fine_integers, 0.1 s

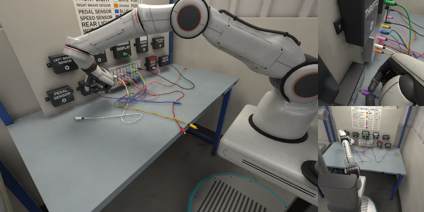R 835 244 64, 44 19 -88, -2 -98 -22, 0, tips 23 49 156, 26 75 158, 9 64 89, -14 61 79, -31 60 72. Base. Camera 86 584 422, 57 -64 -52, -76 -65 -2
83464,24368,6415,-28526,957,-6577,0,2348,4912,15582,2615,7528,15829,900,6412,8860,-1413,6148,7900,-3131,5986,7182,0,0,0

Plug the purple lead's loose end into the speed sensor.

83836,24401,6441,-28511,943,-6627,0,2672,6133,14989,2812,6425,15168,860,6423,8830,-1455,6166,7883,-3054,5983,7193,-1,14,0
